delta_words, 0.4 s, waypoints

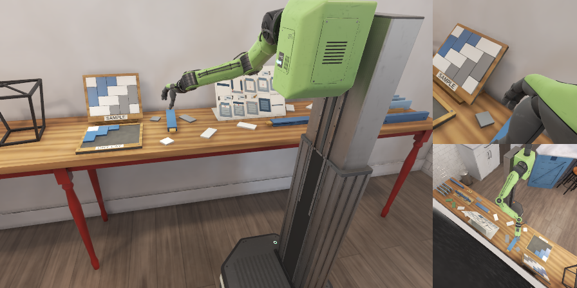R -243 489 1247, -36 92 13, -49 -30 82, 64, tips 15 7 124, 24 86 126, 6 86 125, -10 40 66. Base. Camera 628, 1 51 86, 100 -2 0

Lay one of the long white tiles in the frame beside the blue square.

R left 2 down 1 tipaway 0 open 1t500500500i500501500m500500500r500500499 B460500499
